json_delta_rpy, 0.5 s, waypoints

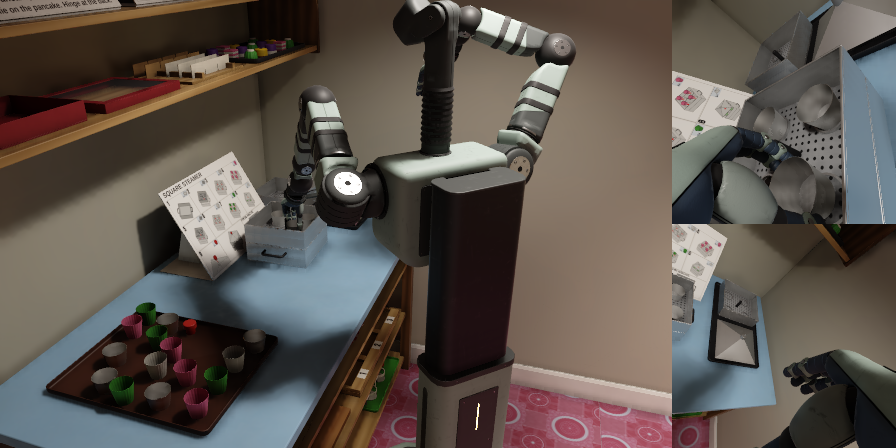R 401 -203 517, -1 0 -100, 100 0 -1, 81, tips 13 -10 103, 18 89 104, 3 90 105, -11 90 102. L 587 145 125, 1 1 -100, -100 -1 -1, 48, tips 13 -8 105, 20 -69 105, 5 -70 106, -9 -34 53. Base. Camera -957 675 863, 84 -36 -42, -41 -91 -3

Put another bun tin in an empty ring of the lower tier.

{"right": {"position": {"x": -0.4, "y": -0.2, "z": 0.1}, "rotation": {"roll": -0.3, "pitch": -0.5, "yaw": 0.0}}, "left": {"rotation": {"roll": -0.2, "pitch": 0.0, "yaw": 0.6}, "grip": 0.56, "thumb": {"thumb_x": 0.0, "thumb_y": -2.9, "thumb_z": 0.0}, "index": {"index_x": -0.1, "index_y": 1.1, "index_z": 0.0}, "middle": {"middle_x": 0.0, "middle_y": 1.4, "middle_z": -0.2}, "ring": {"ring_x": 0.0, "ring_y": 0.0, "ring_z": 0.1}}, "base": {"forward": -0.8, "left": 0.4, "turn_left": 0.0}}
